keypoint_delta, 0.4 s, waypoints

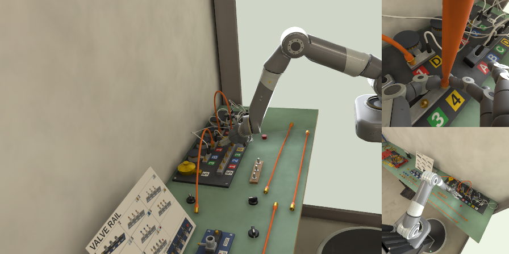R 91 965 1675, -30 66 69, 91 -2 41, 12, tips 0 -20 157, 30 94 177, 0 15 161, -30 95 176. Base. Camera 1019, -6 46 89, 99 12 0

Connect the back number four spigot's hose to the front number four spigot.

R511481479472499490524497514t500482502i500517491m500518499r500517491 B500500500
